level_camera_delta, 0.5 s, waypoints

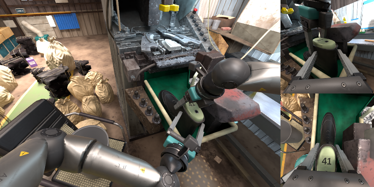R 175 358 324, -12 91 41, 96 0 28, 55. L 178 362 252, 55 12 83, 82 11 -56, 70. Camera 1345, 0 67 74, 100 0 0

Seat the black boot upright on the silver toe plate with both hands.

R499485500497500499491 L499483502498501499498
